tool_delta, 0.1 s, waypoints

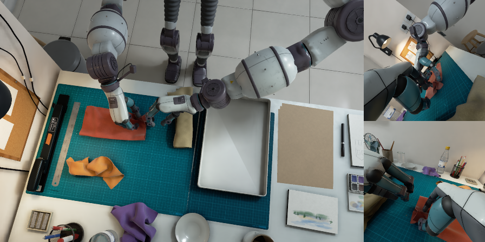R -172 1014 312, 37 93 -6, -10 -2 -99, 8, tips 23 37 151, 24 79 152, 9 54 86. L -80 975 296, -45 82 -35, 88 47 -5, 24, tips 21 -36 153, 30 -80 155, 6 -80 155. Base. Camera 1038, 1 96 29, 100 -1 0

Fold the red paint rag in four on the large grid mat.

R500504500501499500521t498486502i498513502m500501505 L498500500500500499500t500500500i500500500m500501499 B500500500
